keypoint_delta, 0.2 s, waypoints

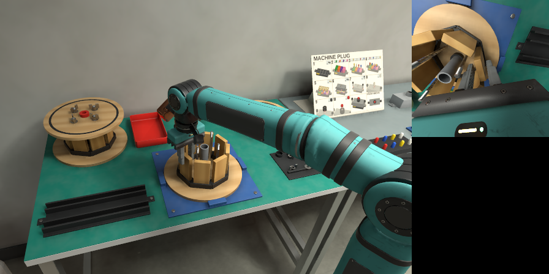R -35 611 702, 0 100 0, -76 0 -65, 28. Camera 728, 3 60 80, 100 -5 0

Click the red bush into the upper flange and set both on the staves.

R500452499500500501501500501
